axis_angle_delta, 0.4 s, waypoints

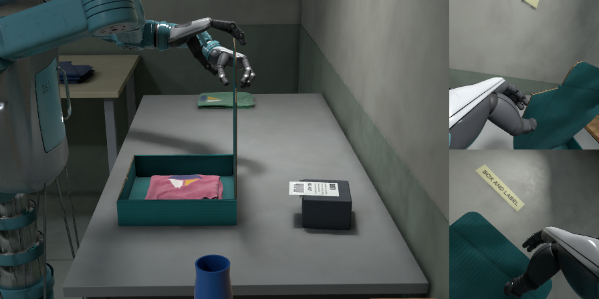R 557 -31 377, 74 -1 -67, 67 -1 74, 80, tips 15 -1 125, 21 94 126, 4 94 125. L 581 175 261, -1 -87 -50, -100 1 0, 31, tips 15 -25 124, 21 -70 125, 4 -71 125. Base. Camera 533 -1470 681, 1 94 -35, 100 -2 -1

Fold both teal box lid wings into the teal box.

right position: 0.4 0.0 -0.3; rotation: 0.30 -0.39 0.87 0.2; gripper: 8.0; thumb: 0.0 0.1 0.0; index: 0.0 -0.1 0.0; middle: 0.0 0.0 0.0
left position: -0.1 -1.3 -0.6; rotation: -0.10 -0.74 0.66 0.1; gripper: 3.1; thumb: 0.0 0.1 0.1; index: 0.0 0.0 0.1; middle: 0.0 0.1 0.0
base: 0.0 0.0 0.0
